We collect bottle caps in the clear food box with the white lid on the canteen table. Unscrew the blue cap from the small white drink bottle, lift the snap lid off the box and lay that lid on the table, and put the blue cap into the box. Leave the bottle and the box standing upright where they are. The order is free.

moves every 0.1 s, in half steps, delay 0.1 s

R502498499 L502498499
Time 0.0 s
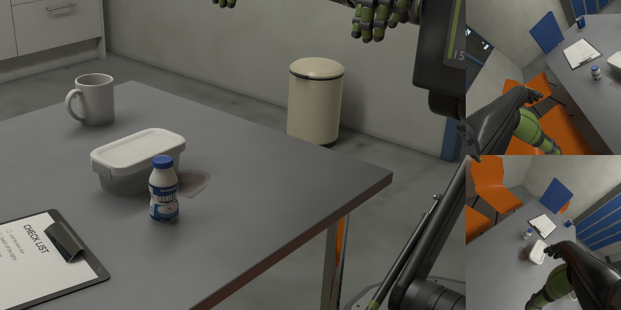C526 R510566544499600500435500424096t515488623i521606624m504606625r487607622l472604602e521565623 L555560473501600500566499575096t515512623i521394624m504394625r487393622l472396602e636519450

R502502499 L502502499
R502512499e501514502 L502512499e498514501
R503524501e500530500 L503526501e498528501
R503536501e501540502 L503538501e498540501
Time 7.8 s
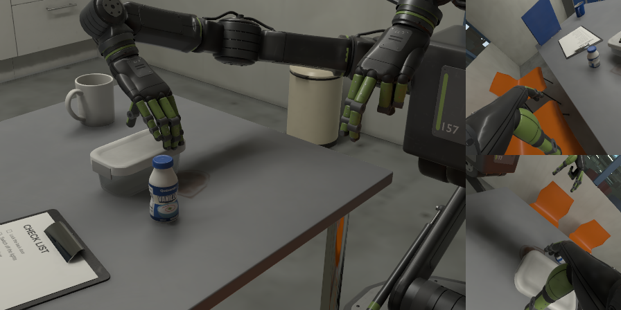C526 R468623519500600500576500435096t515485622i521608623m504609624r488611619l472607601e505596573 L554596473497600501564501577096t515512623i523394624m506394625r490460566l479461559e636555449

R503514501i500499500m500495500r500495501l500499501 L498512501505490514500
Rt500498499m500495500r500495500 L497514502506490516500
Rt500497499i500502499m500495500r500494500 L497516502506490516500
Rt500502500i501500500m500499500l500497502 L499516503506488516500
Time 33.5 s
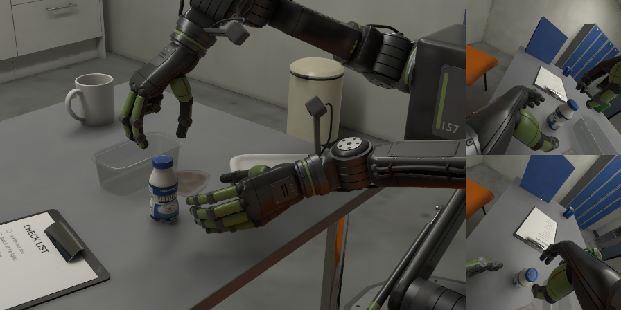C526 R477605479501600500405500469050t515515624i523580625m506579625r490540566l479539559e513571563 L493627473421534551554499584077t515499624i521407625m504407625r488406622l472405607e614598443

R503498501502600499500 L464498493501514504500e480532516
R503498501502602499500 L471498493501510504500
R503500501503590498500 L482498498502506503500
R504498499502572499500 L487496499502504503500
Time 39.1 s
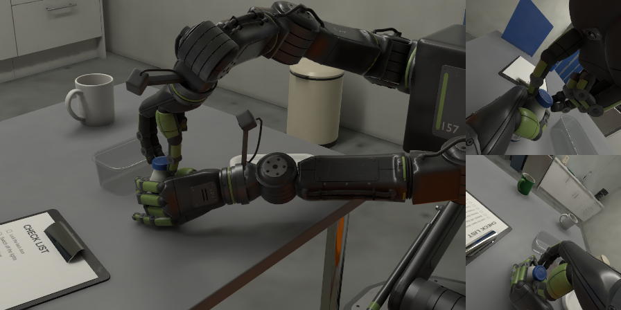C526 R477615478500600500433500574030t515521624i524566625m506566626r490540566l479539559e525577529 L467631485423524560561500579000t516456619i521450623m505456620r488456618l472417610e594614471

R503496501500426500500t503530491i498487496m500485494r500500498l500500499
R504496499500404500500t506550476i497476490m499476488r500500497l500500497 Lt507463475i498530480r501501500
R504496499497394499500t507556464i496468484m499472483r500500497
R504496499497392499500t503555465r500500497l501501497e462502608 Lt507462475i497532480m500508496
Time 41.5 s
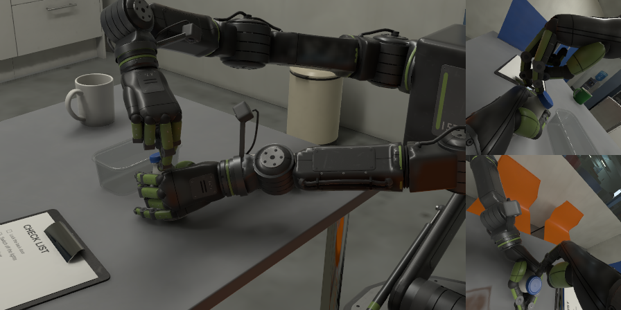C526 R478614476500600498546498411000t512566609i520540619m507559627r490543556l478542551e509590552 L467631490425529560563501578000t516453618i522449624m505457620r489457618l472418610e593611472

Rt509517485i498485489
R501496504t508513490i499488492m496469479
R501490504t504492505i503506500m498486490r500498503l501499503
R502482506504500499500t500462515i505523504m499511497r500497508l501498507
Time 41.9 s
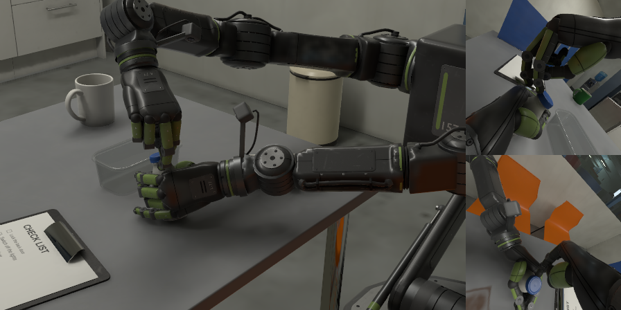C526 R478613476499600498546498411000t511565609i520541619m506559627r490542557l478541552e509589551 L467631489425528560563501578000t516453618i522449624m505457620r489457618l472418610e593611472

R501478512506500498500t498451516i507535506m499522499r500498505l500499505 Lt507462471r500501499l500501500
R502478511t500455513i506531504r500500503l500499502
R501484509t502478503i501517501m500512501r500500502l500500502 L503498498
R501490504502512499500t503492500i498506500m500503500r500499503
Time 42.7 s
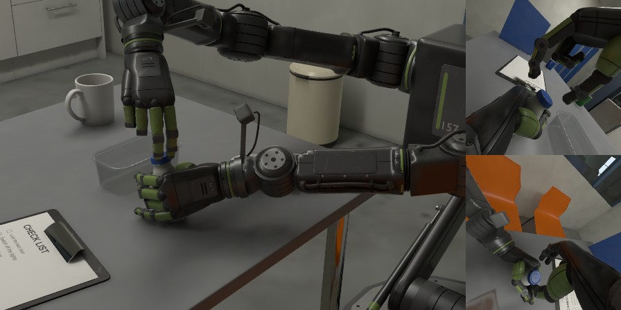C526 R477609479500600502506502400050t514514625i525579624m506580626r490540566l478540559e507588563 L467631488425527560562501578000t516453618i522449624m505458620r489457618l473420610e594612472

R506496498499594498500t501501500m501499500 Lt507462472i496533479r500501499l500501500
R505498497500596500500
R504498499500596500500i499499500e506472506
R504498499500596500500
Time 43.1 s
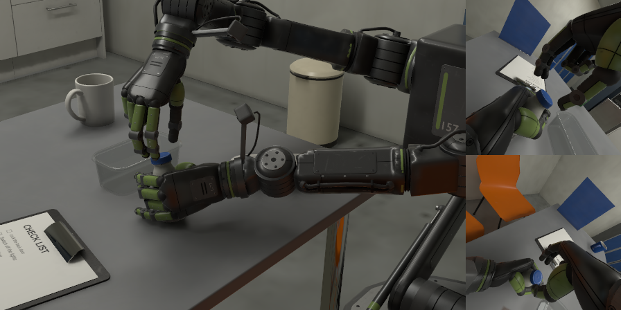C526 R477609479500600501439501421049t515515625i524579625m506579626r490540566l478540559e507584570 L467631488425527560562501578000t516453618i522449624m505458620r489458617l473421610e594612472

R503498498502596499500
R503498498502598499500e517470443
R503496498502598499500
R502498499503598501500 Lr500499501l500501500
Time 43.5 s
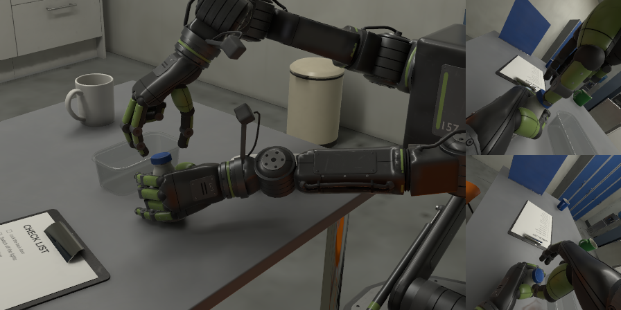C526 R477609479501600501402501482049t515515625i524578625m507579626r490540566l478540559e511578559 L467631488425527560562501578000t516453618i522449624m505458620r489458617l473421610e594612472

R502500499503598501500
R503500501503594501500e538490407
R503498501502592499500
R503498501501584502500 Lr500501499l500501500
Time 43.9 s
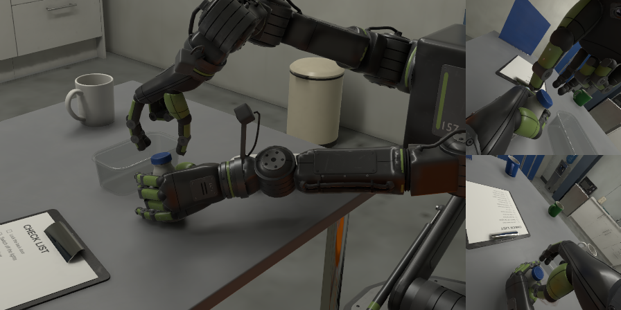C526 R477609479501600501414500551049t515515625i524578625m507579626r490540566l478540559e519576539 L467631488425527560562501578000t516453618i522449624m505458620r489457618l473421610e594612472

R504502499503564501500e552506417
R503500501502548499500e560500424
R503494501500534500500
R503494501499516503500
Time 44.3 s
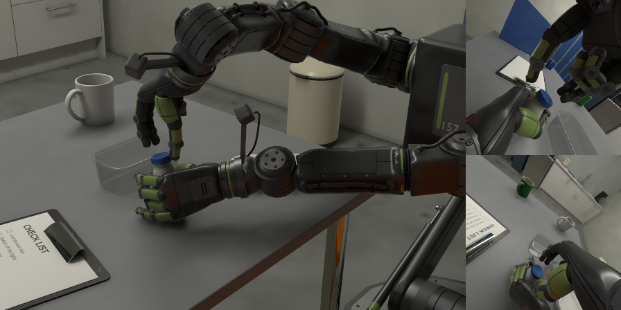C526 R477609479501600501438500579048t515515625i524578625m507579626r490540566l478540559e528576525 L467631488425527560562501578000t516453618i522449624m505458620r489458617l472422610e594612472

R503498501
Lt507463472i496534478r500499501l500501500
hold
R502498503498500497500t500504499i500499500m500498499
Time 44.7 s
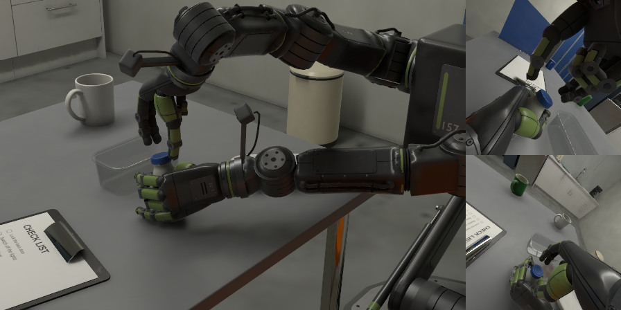C526 R477609479500600501442499581048t515515625i524578625m507579626r490540566l478540559e531578521 L467631488425527560562501578000t516453618i522449624m505458620r489457618l472423610e594612472

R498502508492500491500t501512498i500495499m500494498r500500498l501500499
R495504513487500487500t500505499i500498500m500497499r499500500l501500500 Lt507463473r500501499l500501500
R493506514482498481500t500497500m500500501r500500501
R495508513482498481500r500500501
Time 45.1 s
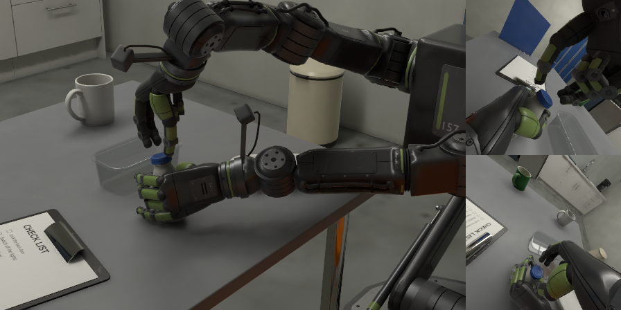C526 R476610480508599494442510581038t515522624i524575625m507575624r490540565l479540559e528577525 L467631488425527560562501578000t516453618i522449624m505458620r489457618l472423610e594612472

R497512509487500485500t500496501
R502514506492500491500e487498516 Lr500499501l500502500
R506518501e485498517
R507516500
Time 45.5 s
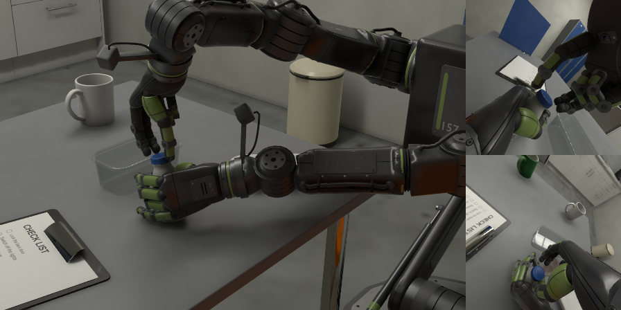C526 R476613481518597486443522579044t515517625i524576625m507576626r490540566l479540559e524577530 L467631488425527560562501578000t516453618i522449624m505458620r489457618l472425610e594612472

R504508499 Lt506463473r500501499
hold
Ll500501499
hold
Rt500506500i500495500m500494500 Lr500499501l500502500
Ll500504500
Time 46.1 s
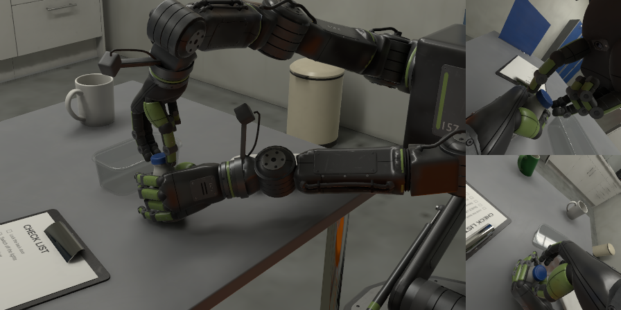C526 R476615481518597485443523579044t515517625i524576625m507576626r490540566l479540559e523577532 L467631488425527560562501578000t516453618i522449624m505458620r489458617l473426609e594612472

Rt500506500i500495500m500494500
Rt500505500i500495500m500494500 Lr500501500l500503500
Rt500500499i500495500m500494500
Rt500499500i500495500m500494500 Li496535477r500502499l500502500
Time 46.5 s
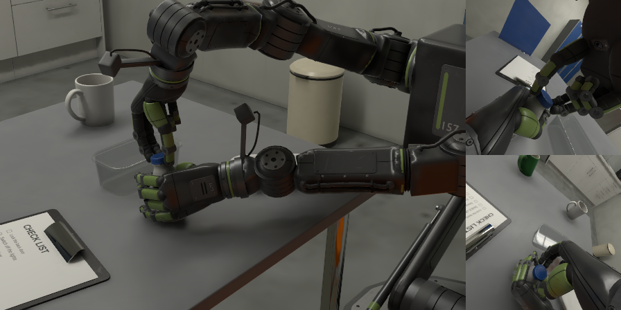C526 R476615481518597485443523579030t515523625i524569625m507567626r490540566l479540559e523577532 L467631488425527560562501578000t516453618i522449624m505458620r489457618l472430609e594612472

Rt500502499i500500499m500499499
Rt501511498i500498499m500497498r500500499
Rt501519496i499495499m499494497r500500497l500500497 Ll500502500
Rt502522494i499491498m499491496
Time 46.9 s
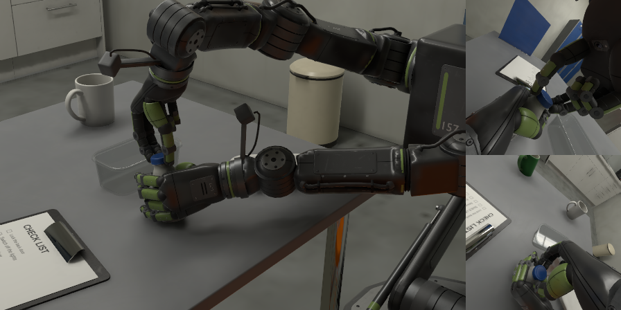C526 R476615481518597485443522579028t515524624i524567625m507566625r490540566l479540559e523577532 L467631488425527560563501578000t516453618i522449624m505458620r489458618l472431609e594612472

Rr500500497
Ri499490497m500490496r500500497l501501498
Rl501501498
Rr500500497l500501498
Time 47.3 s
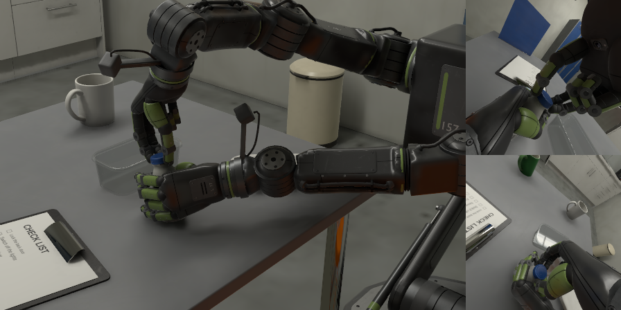C526 R476615481518597486443522579026t515525624i524567625m506566625r490540562l479540556e523577532 L467631488425528560563501578000t516453618i522449624m505458620r489458618l472433609e594612472

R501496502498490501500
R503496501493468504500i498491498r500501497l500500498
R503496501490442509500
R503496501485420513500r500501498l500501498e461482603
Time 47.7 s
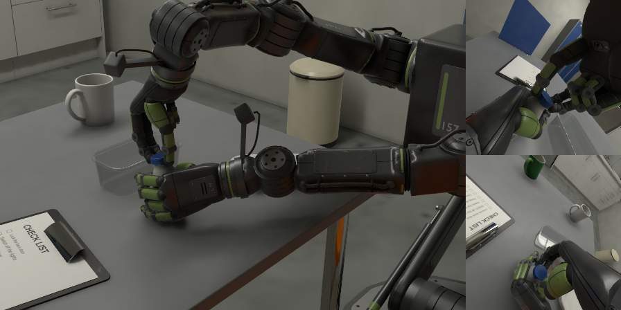C526 R476615481518597486430523568026t516525624i524567625m506565625r490540558l479541553e518575542 L467631488425528560563501578000t516453618i522449624m505458620r489458618l472433609e594612472

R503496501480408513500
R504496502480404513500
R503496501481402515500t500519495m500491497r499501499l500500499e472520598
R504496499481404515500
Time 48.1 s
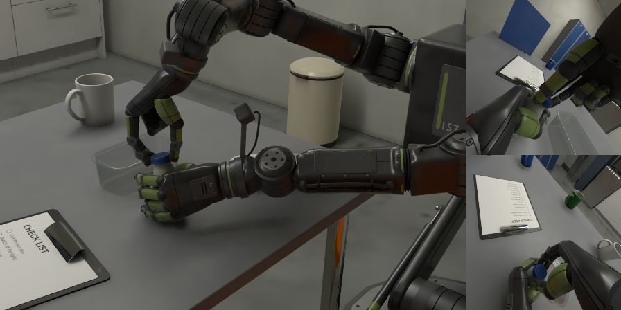C526 R476615481519597486402519504026t517526624i524568625m506565625r490541557l478542552e510576564 L467631488425527560562501578000t516453618i522449624m505458620r489458618l472433609e594612472

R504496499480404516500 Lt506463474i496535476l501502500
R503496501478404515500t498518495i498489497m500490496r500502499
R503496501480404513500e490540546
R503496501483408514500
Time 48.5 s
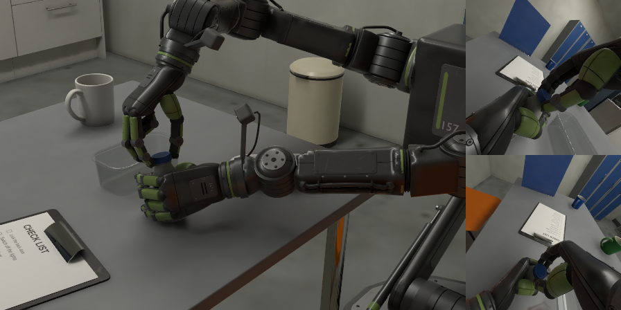C526 R476615481518597486418507444026t517527624i524568626m506566625r490542556l478542551e507583576 L467631488424527560562501578000t516453618i521449624m505458620r489458618l473434609e594612472

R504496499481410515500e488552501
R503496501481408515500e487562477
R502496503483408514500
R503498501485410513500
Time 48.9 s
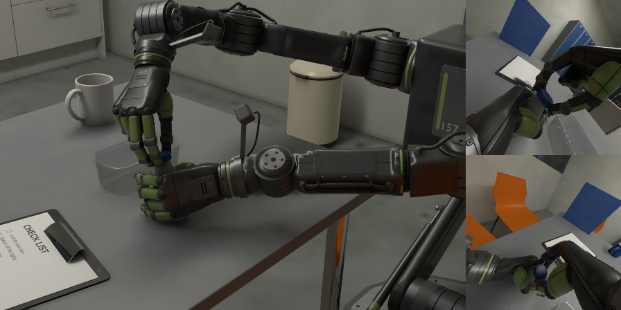C526 R476615481517597486473491404026t515527624i523568625m506567626r490543556l478542551e505593576 L467631489424527560562501578000t516453618i521449624m505458620r489458618l473434609e594613472

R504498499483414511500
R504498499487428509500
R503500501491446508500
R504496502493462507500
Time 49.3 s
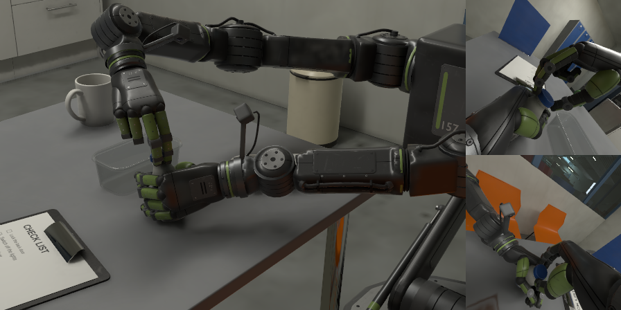C526 R476615481518597486538479410026t514526624i523568625m507567626r490543556l478542551e508594555 L467631489425527560562501578000t516453618i521449624m505458620r489458618l473434609e594612472

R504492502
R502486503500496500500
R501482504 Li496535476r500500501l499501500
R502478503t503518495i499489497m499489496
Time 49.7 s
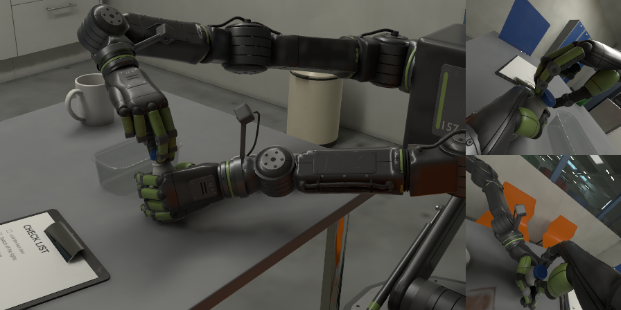C526 R476613482519597485550478416026t513526624i523567625m507567625r490543556l478542551e511590547 L467631488425527560562501578000t516453618i521449624m505458620r489458618l473434609e594612472

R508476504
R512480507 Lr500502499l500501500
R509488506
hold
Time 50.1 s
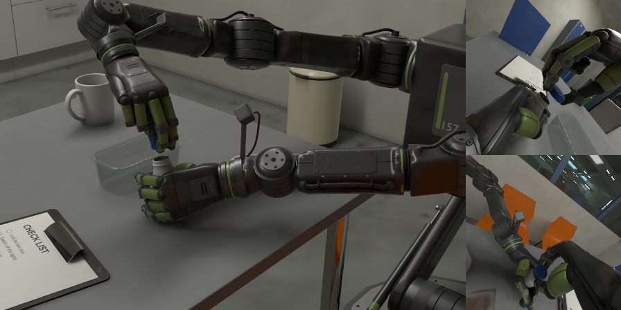C526 R476609483518597486550478416026t515526624i524567625m506566625r490543556l478542551e510589549 L467631488425527560562501578000t516453618i521449624m505458620r489458618l472434609e594612472

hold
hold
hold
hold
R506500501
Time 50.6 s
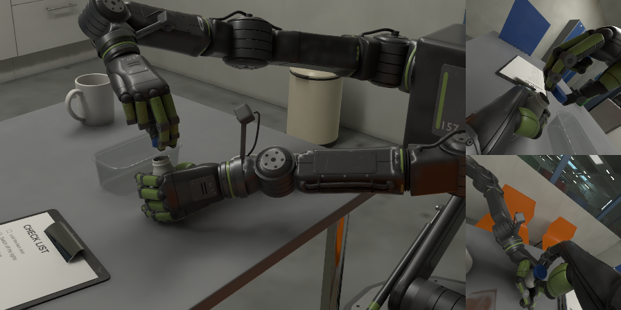C526 R476609483519597486549478416026t515526624i524567625m506566625r490543556l478542551e510589549 L467631488425527560563501578000t516453618i521449624m505458620r489459618l472435609e594612472

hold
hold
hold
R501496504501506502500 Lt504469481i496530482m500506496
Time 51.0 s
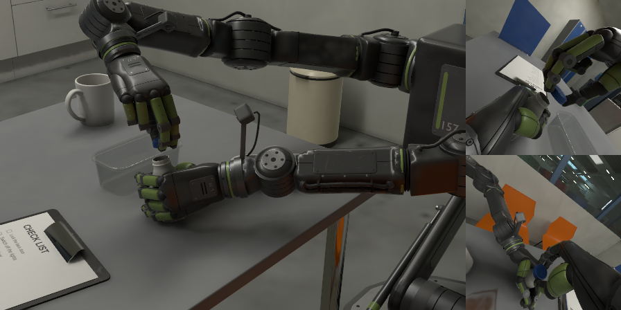C526 R477609483519597486549478416026t515526624i524567625m506566625r490543556l478542551e509590550 L467631488425527560562501578000t516453618i521449624m505458620r489459618l472435609e594612472

R499496510502512503500 Lt501487494i498512495m500502499
R496496519505522504500 Lt500501500i500499500m500499500r500499500l500499500
R494496523505528504500e487506577 Lt500502500i500498500m500497500r500497500l500497500
R495496525506532506500e490504574 Lt499504500i501497499m500495500r499494501l500495500
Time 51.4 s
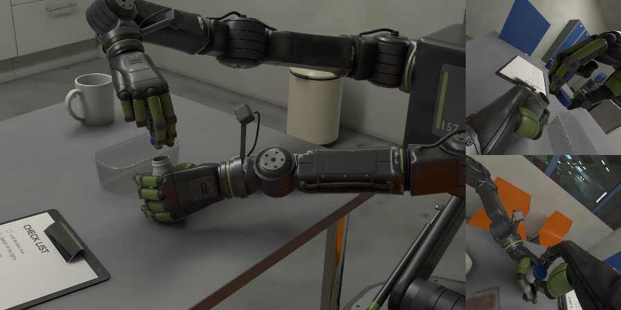C526 R475609486514598486537482409026t515526624i524567625m506566625r490543556l478542551e506592563 L467631488425527560562501578000t517455618i521445625m505457620r489457618l472433609e594612472

R495496525506534506500 Lt498520504i500484500m500481504r498472503l499487500
R493496526506534506500 Lt498541505i501469499m500464505r498463503l501471497
R493496526505534504500 Lt498546503i499464498m500468504r499470502l500477497
R495496525508534504500 Lt499522501i499481500m499475501r501479500l502491499
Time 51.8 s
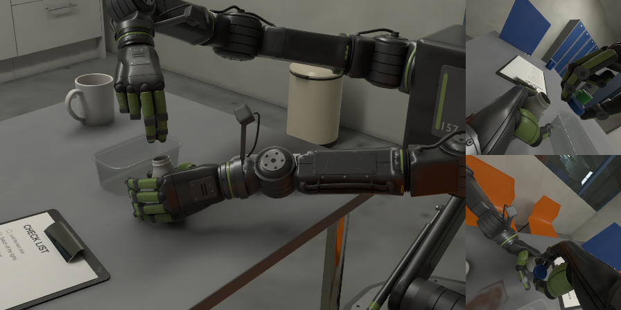C526 R473609492507599488512488402026t515526624i524567625m506566625r490543556l478542551e505593577 L467631488425527560562501578057t515492624i522415624m505425625r486422622l472407608e594612472

R494498523508534504500 Lt500503500i499496501l501503501
R494502523506534506500
R492504524506534506500 Ll500502501
R492506524508534504500 Li500501500m500499500
